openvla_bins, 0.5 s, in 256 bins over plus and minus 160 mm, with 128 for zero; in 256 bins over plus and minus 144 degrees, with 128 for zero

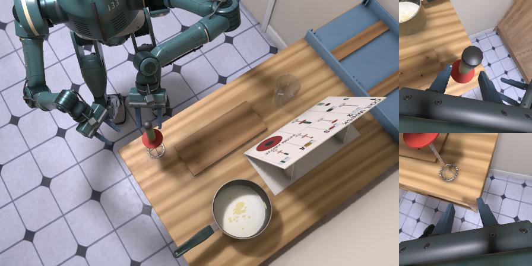R -310 9 1310, 55 53 65, -46 84 -29, 45. L -161 -28 1188, -2 84 55, -100 -3 1, 54. Base. Camera 1331, 1 -33 -94

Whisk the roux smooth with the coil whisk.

128 128 128 128 128 128 104 127 145 126 128 128 128 125 128 128 128
